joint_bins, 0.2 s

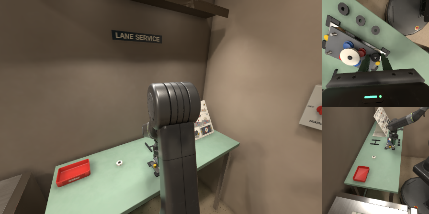R joints -34 26 95 0 59 129, 454 184 60, 0 0 -100, -99 10 0, 33. Torso joints 344. Base. Camera -80 28 606, 90 27 -35, 29 -96 0

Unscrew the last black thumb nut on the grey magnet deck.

128 128 128 128 128 216 0 128 128 128 128
